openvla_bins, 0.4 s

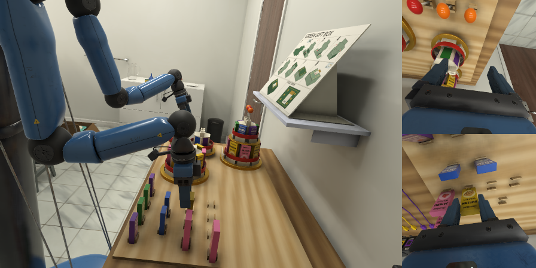R -43 186 717, 3 94 33, 2 -33 94, 43. L -67 -87 1313, 30 91 29, 7 -33 94, 92. Base. Camera 523, 11 -94 -33

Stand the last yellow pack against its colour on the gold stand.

123 90 145 131 103 119 108 128 128 128 128 128 128 250 128 128 128
